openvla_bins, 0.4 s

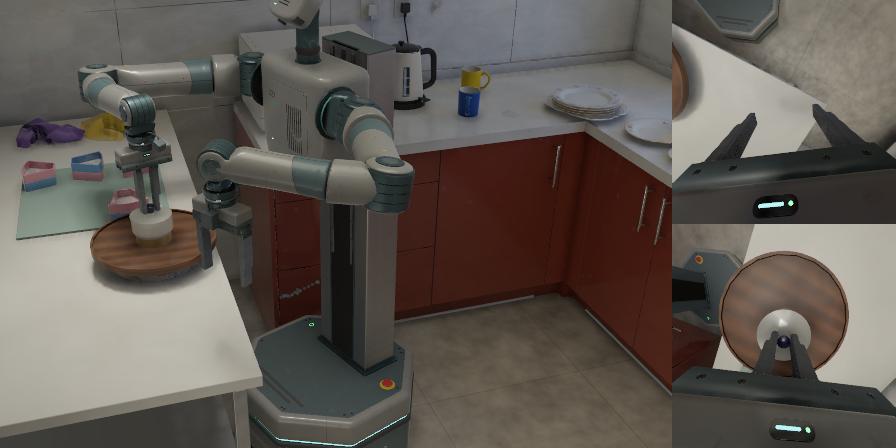R -471 -44 2075, 0 88 48, -83 27 -49, 23. L -234 101 1753, 0 88 48, 79 29 -54, 104. Base. Camera 1104, 0 -88 -48

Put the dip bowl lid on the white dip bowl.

129 128 128 128 128 128 74 128 128 128 128 128 128 208 128 128 128
